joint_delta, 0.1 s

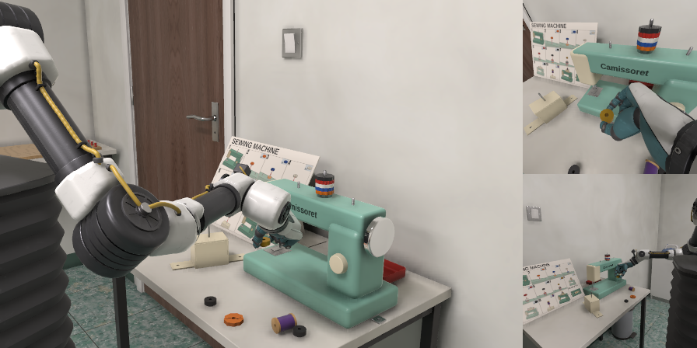R joints -7 43 100 60 -38 29, 468 -362 147, 24 58 -78, 95 -32 5, 13, tips 16 27 124, 15 65 125, 7 45 63, -10 43 56, -22 42 51. Torso joints 400. Base. Camera -429 -879 559, 84 49 -24, 51 -86 1

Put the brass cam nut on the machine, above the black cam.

R521565528521477565487t501517495i503482494m500500500r500500500l500500501 B500500500
